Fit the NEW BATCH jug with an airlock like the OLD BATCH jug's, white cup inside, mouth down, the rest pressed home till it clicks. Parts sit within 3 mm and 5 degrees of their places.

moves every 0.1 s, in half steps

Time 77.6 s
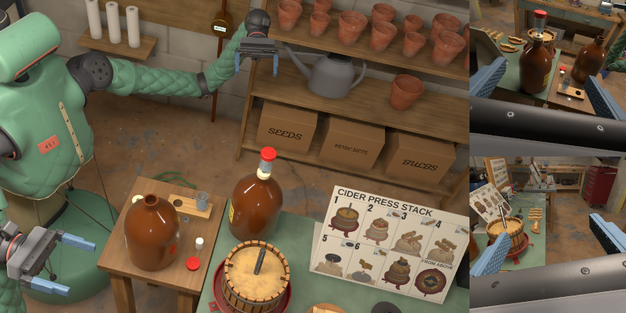C549 R445725359597508476479476405110e379843355 L543730534497523403400507505110e502827629

R496498500 L496496500500500500460
L490504490500500500460
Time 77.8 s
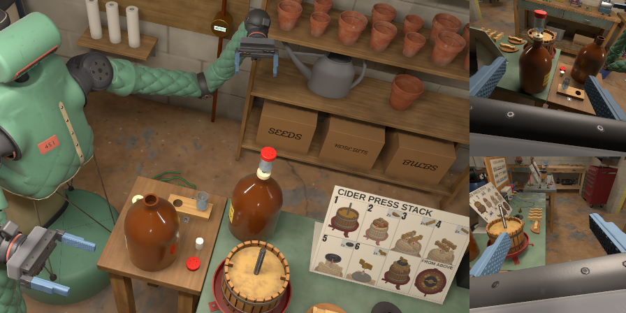C549 R445725359597508476479476405110e379843355 L542730534497523403400507505108e502827629

L483516475502500500460
L473530457506500500463
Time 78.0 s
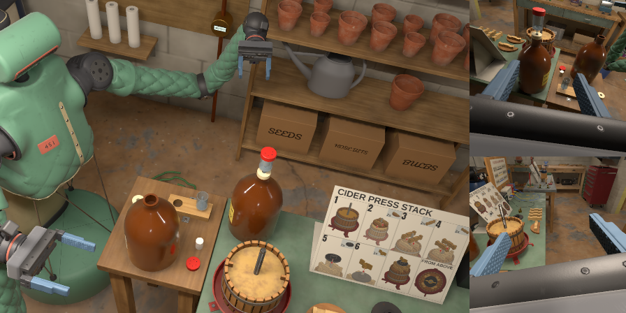C549 R444725360597508476479476405110e379843355 L541732531497524403400507505065e502828629

L464542445512498500500
L458552437516498500500
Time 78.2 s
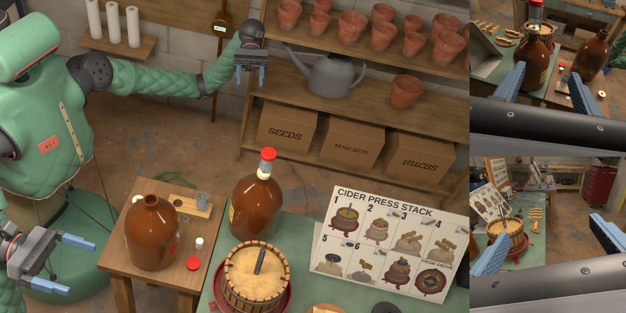C549 R445725359597509476479476405110e379843355 L538736526497527404400506505060e501829630

L454556431520498501500e502498498
L452560427520498501500
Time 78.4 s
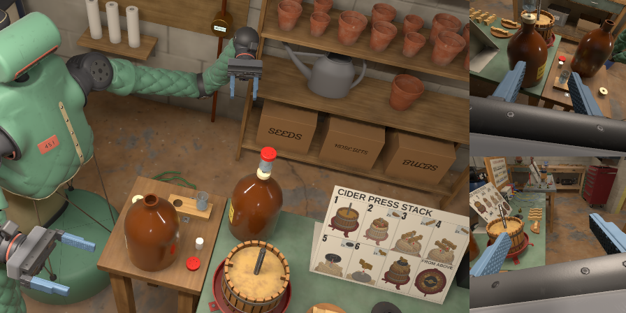C549 R444725360597508476479476405110e379843355 L534743518498534406400505504060e501828630

L452562427520500501500
L454562429520500501500
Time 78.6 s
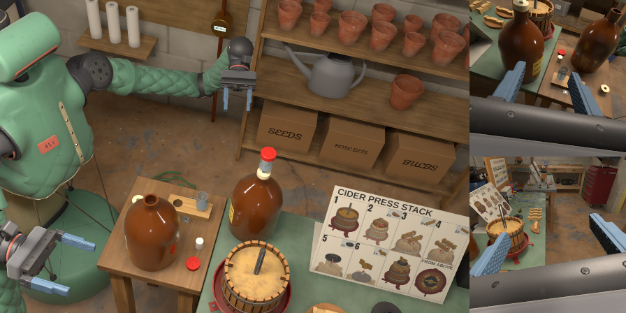C549 R444725359597509476479476405110e379843355 L528751509498542409400504505060e501828630

L454562429520498501500
L454564429520498501500e521496471
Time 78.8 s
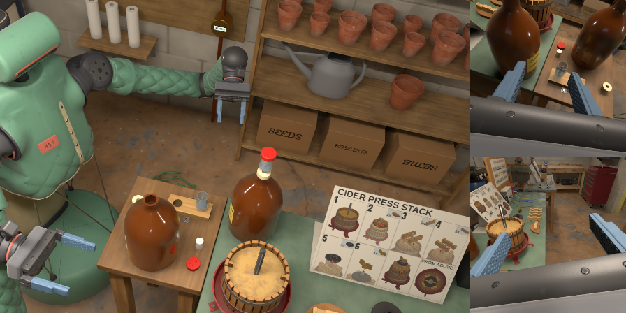C549 R445725360597509476479476405110e379843355 L525757503498547412400504504060e503826629

L454564429520498501500e523500459
L454564429520498503500e525502453
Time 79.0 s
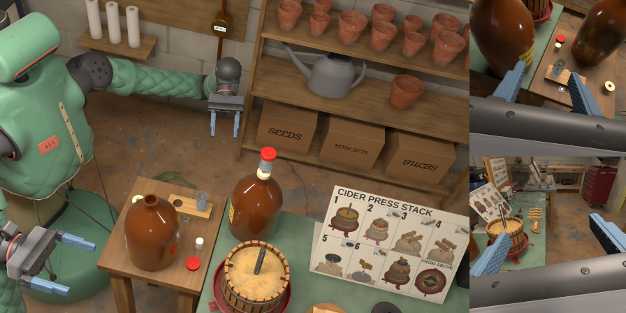C549 R445725359597509476479476405110e379843355 L519766493499555417400503503060e505826625

L456564433520498503500e524504449
L458566435520498501500
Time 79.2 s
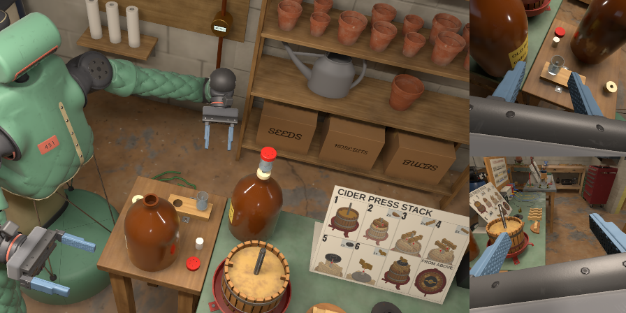C549 R444725359597509476479476405110e379843355 L515773486499561421400502503060e508826620

L460568435520498501500
R498498500 L466566443518498501500
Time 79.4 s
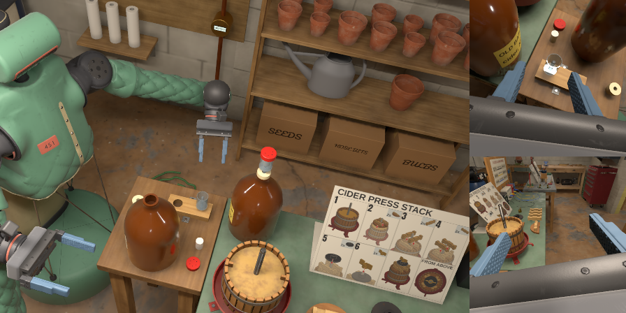C549 R444725359597509476479476405110e379843355 L512779480499565424400501502060e510827614

L471560451516500500500
L475554459514500500500
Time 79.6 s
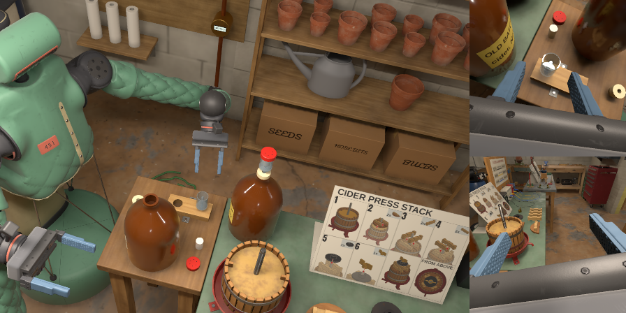C549 R445725359597509476479476405110e379843355 L509787474499571429400500502060e512828610

L479548463510500500500
L485540474506498500500
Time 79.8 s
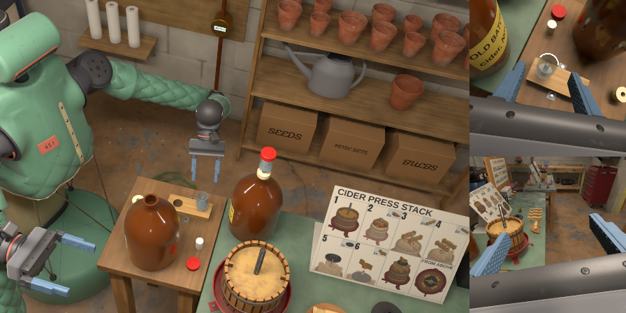C549 R445726359597509476479476405110e379843355 L507792470499573432400500502060e513830606

L489532480
L492520486
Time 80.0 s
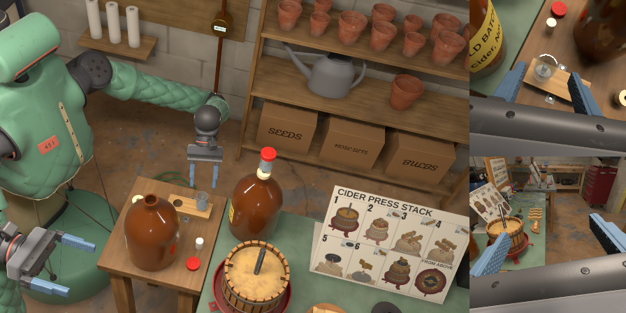C549 R444725359597508476479476405110e379843355 L506796468499573432400500501060e512831604

hold
hold
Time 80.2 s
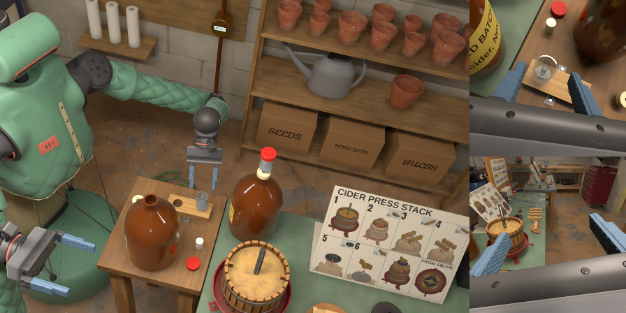C549 R444725359597508476479476405110e379843355 L506796467499573432400500501060e512832603

L500498502
hold
hold
L498496502
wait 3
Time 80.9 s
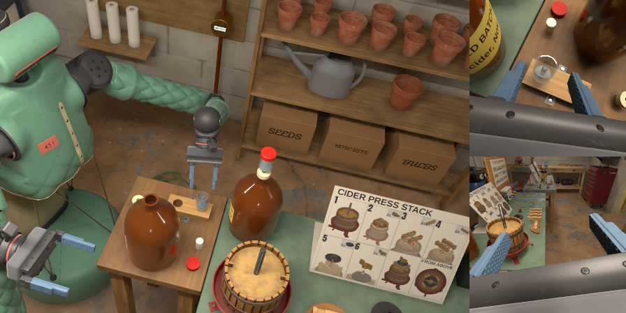C549 R444725359597508476479476405110e379843355 L506796467499573432400500501060e512832604

L498508494
L498522484
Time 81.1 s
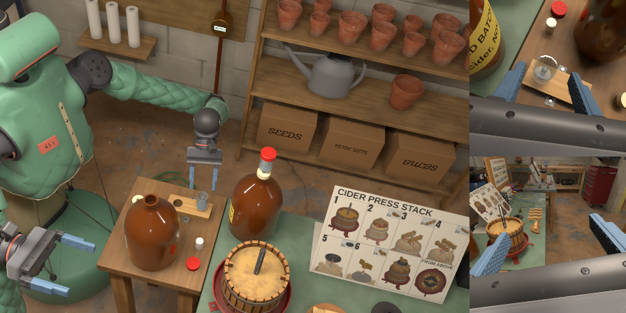C549 R444725359597508476479476405110e379843355 L506797466499573432400500501060e512832603

L499536478
L499542478
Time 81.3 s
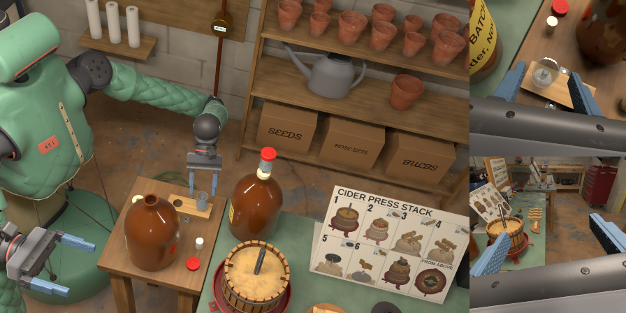C549 R444726359597508476479476405110e379843355 L506802464499574432400500501060e511835602

L500540484e484528492
L500536490e484526496
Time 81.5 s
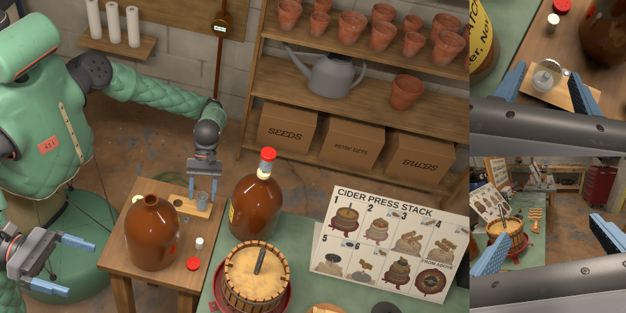C549 R444726359597508476479476405110e379843355 L506806462499573432400500501060e509837602

L500534496e484522502
L498526498
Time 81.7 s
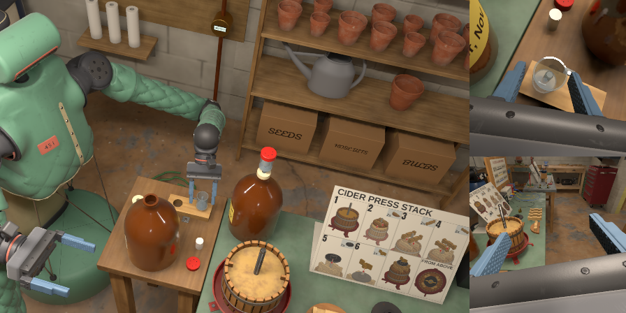C549 R444725359597508476479476405110e379843355 L506810462499573432400500501060e508840602

L498522500
L498516502
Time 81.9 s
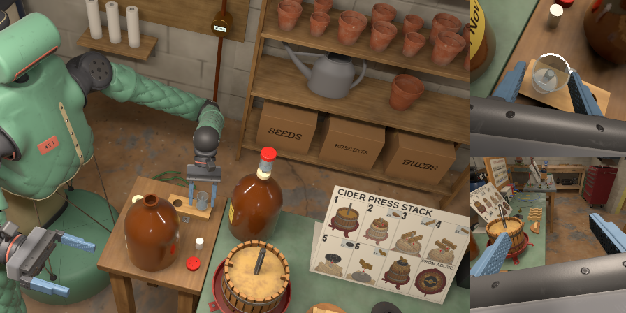C549 R444725359597508476479476405110e379843355 L506812461499573432400500501060e506841603

L500506502
hold
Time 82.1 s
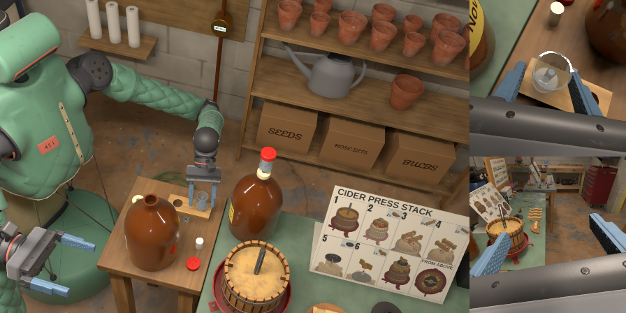C549 R444725359597508476479476405110e379843355 L506813462499573432400500501060e506841604

hold
L498498502500500500460
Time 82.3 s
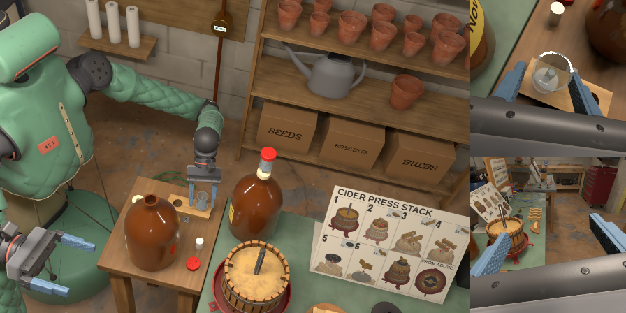C549 R444725359597508476479476405110e379843355 L506813461499573432400500501060e506841604

L498498502500500500460
L498498502500500500460
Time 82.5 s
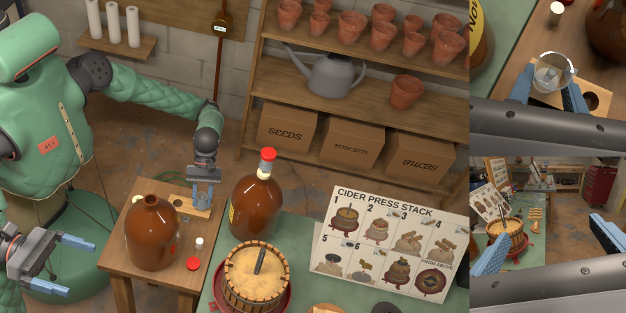C549 R444725359597508476479476405110e379843355 L506813462499573432400500501037e506841604

L498496500500500500463
hold
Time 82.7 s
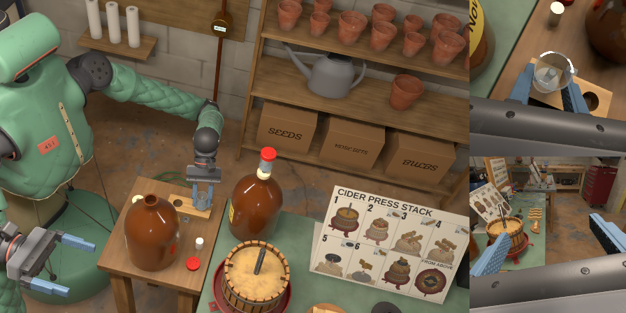C549 R444725359597508476479476405110e379843355 L506813461499573432400500501037e506841604

L498498502
hold
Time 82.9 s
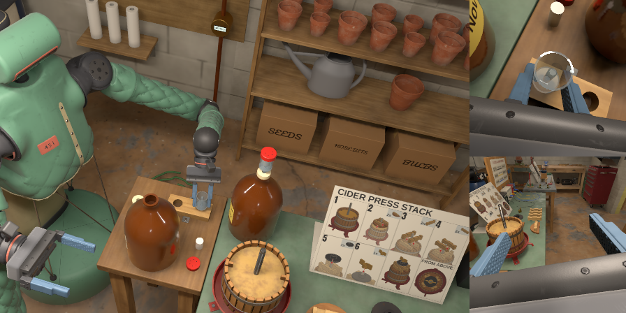C549 R444726359597508476479476405110e379843355 L506813461499573432400500501037e506841604

hold
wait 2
L498478502
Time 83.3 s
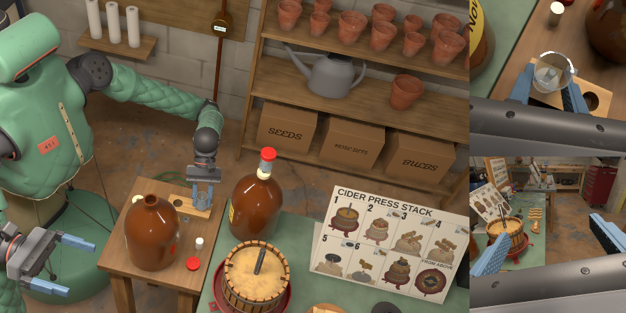C549 R444725359597508476479476405110e379843355 L506813461499573432400500501037e506841604

L496458502502502500500
L486446502500508500500
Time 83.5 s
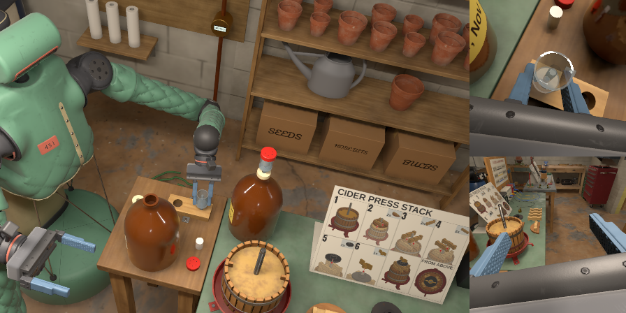C549 R445726359597508476479476405110e379843355 L506811462499573432400500501037e508839602

L472450503500516500500
L454462509500526502500
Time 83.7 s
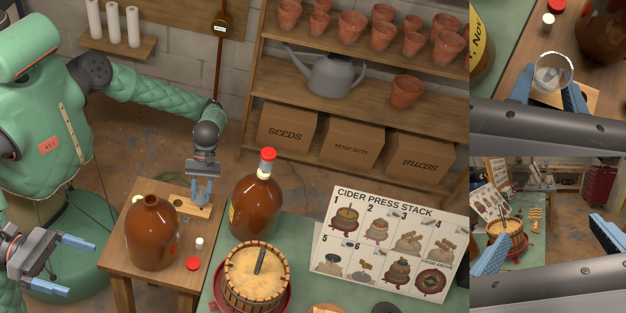C549 R445726359597508476479476405110e379843355 L505806462497573432400501505037e510837600

L444474508500534502500
L440486508500538500500
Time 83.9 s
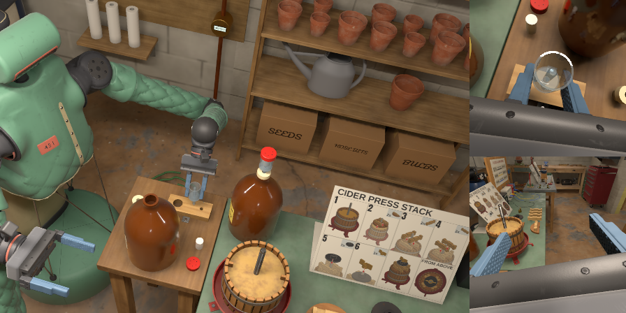C549 R444725359597508476479476405110e379843355 L498802463487574434402500519037e511836599

L438490510500540500500
L438492512500538502500
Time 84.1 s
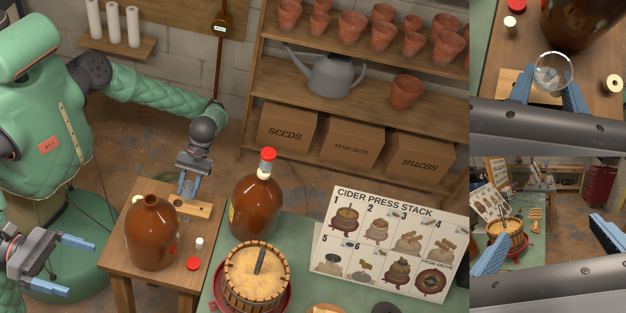C549 R444726359597508476479476405110e379843355 L492801463478574436405500533037e512836598

L438492512500538502500
L442494510500536500500e501510476
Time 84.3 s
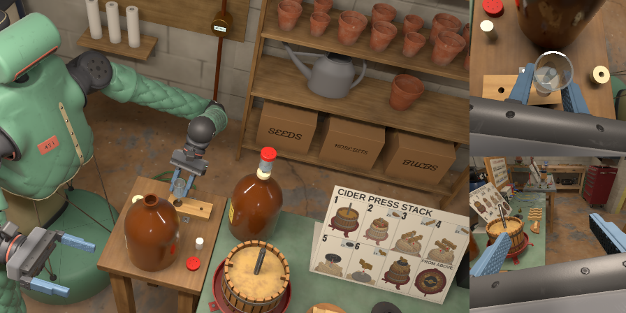C549 R444726359597508476479476405110e379843355 L487800464471574439409500542037e512836596

L450496511500530500500e499512478
L456496511500526500500e499512478
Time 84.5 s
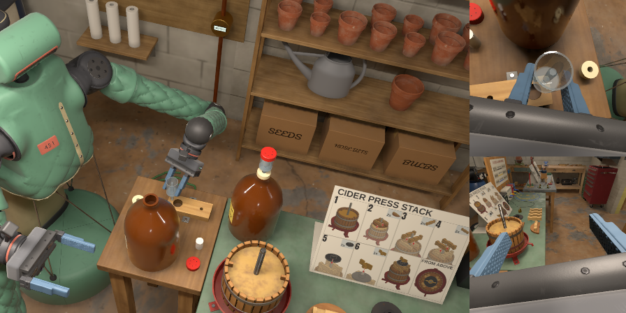C549 R444725359597508476479476405110e379843355 L480800465463574444417500555037e512837594

L462494509500522500500
L468494507500518500500
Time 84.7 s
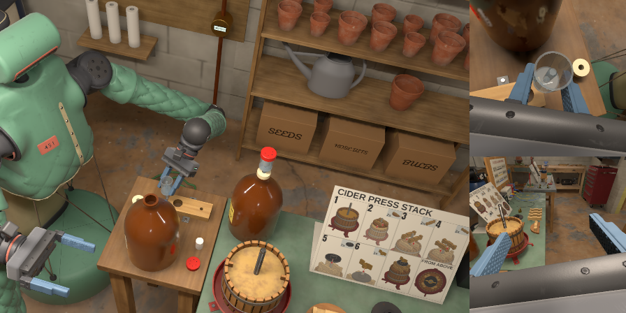C549 R444726359597508476479476405110e379843355 L475800466458574447422500562037e512838592

L472496505500512500500
L482498503
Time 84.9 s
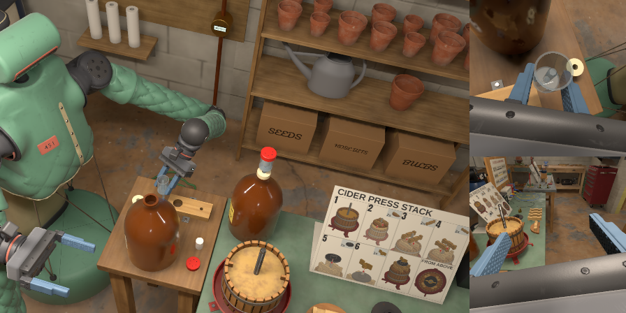C549 R444726359597508476479476405110e379843355 L473800466456574449425500566037e512838590

hold
hold
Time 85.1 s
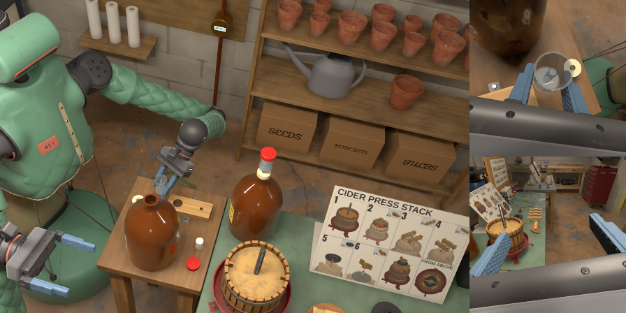C549 R444726359597508476479476405110e379843355 L472800466455574449425500566037e512838590

L482498503
L462498505
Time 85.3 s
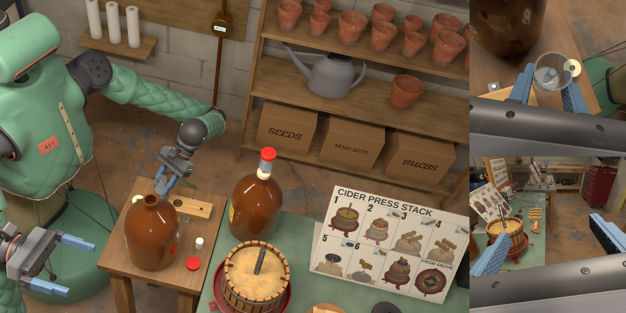C549 R444726359597508476479476405110e379843355 L471800466455574449425500566037e512838590

L450498505
L446496502
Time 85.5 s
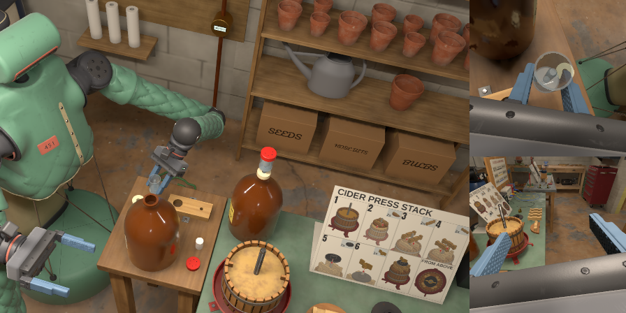C549 R444726359597508476479476405110e379843355 L467800467455574449425500566037e512839588

L448498504
L450504505
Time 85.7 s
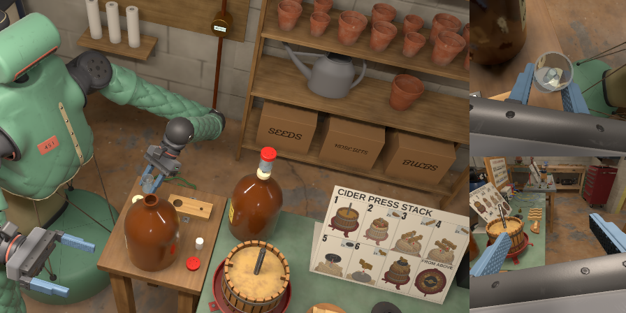C549 R444726359597508476479476405110e379843355 L460800467455574449425500566037e512839586

L456510505
L462514503
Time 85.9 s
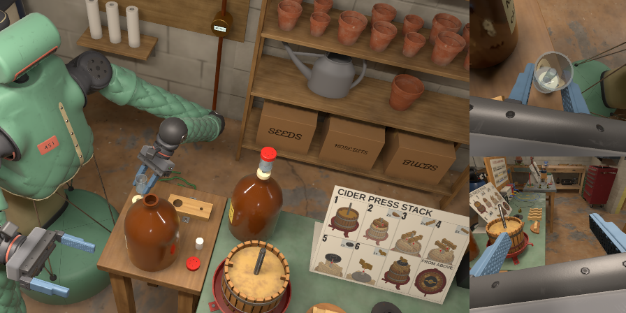C549 R444726359597508476479476405110e379843355 L456801467455574449425500566037e512841585

L476522503
L488528504
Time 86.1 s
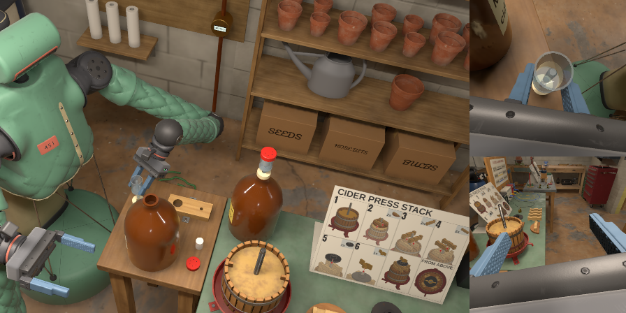C549 R444726359597508476479476405110e379843355 L452803467455574449425500566037e511842585

L498526502
L500524502
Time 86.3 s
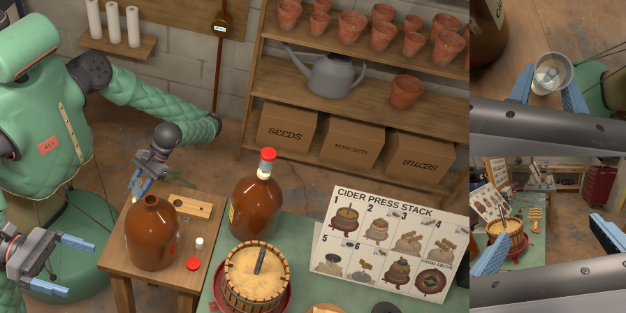C549 R444726359597508476479476405110e379843355 L452807467455574449425500566037e509844587

L500520502
L500518502
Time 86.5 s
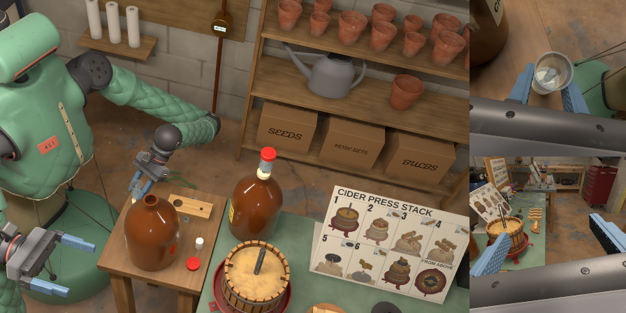C549 R444726359597508476479476405110e379843355 L452809467455574449425500566037e508845588

L498516502
L498514502
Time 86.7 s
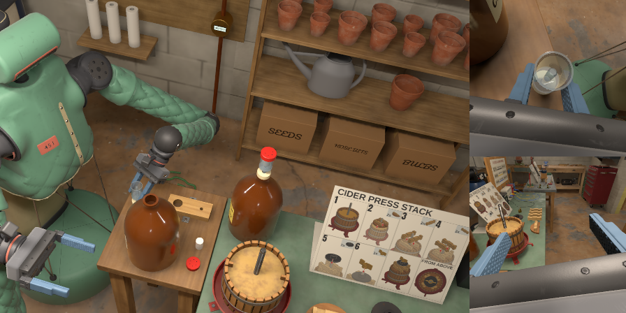C549 R444726359597508476479476405110e379843355 L452811467455574449425500566037e507846590

L498516500500500500500
L496518500
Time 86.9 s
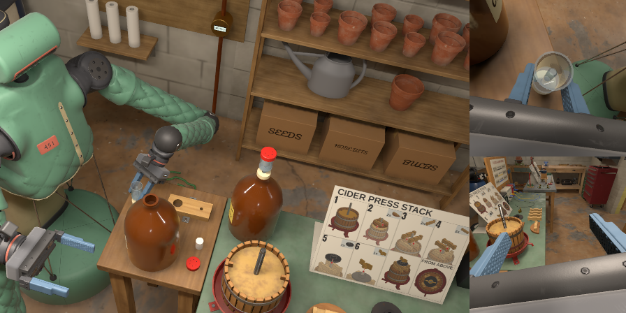C549 R444725359597508476479476405110e379843355 L452811467455573448425501566037e506846590

L496518500
L496516500
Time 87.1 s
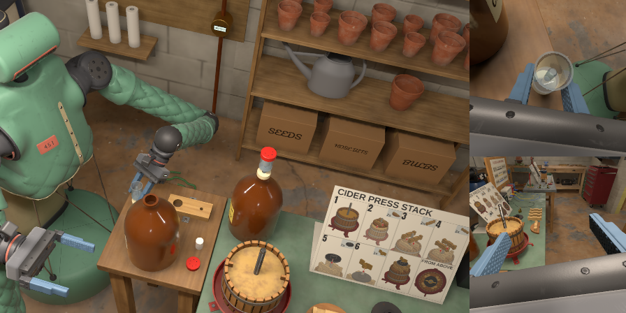C549 R444725359597508476479476405110e379843355 L452811467455573448425501566037e506846591

L498510500
L498504500
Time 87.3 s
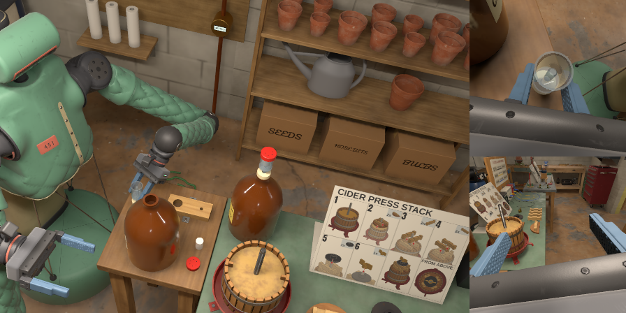C549 R444726359597508476479476405110e379844355 L452811467455573448425500566037e506846590

L498500502
L498498502
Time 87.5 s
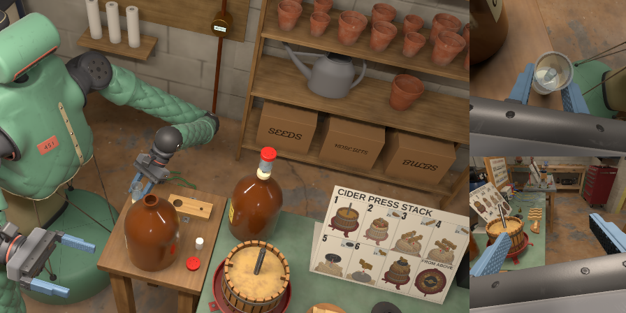C549 R444726359597509476479476405110e379843355 L452811467455573449425500566037e507846590

hold
hold
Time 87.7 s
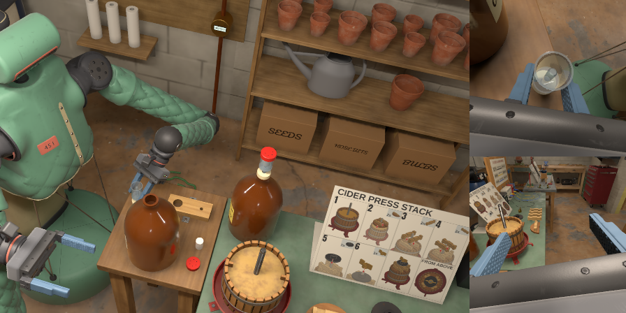C549 R444726359597508476479476405110e379843355 L452811467455573449425500566037e507846590

hold
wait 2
L500478502e504498488
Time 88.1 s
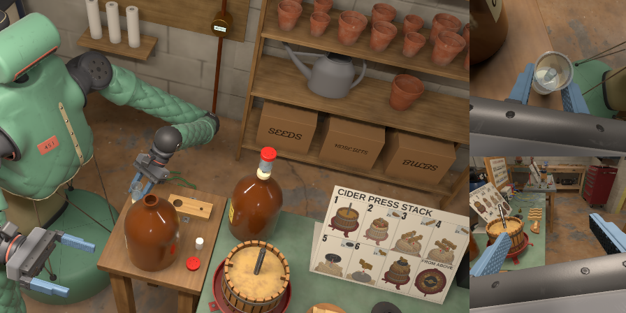C549 R444725359597508476479476405110e379843355 L452811467455573449425500566037e507846590

L500456500
L500434496
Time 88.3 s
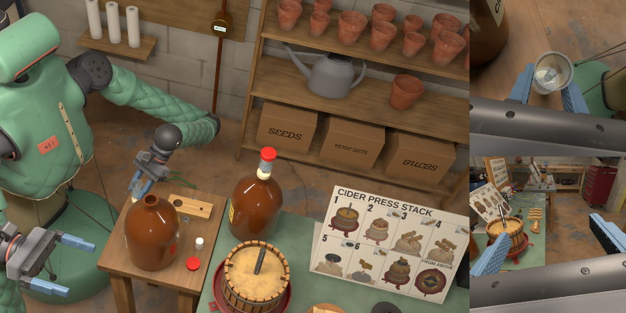C549 R444725359597508476479476405110e379843355 L452807467455573449425500566037e509844587

L504420490
L509404482500496500500
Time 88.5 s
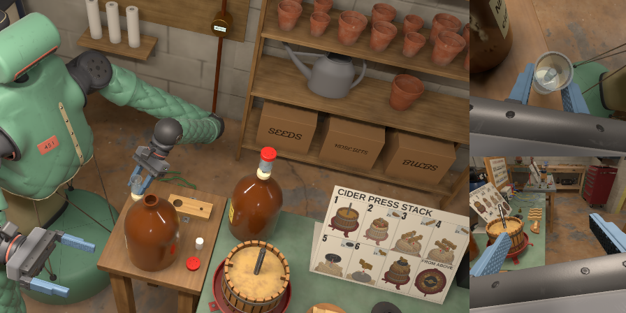C549 R444725359597508476479476405110e379843355 L452801466455574449425500566037e513840581

L511396476500492500500
L513392468498484500500
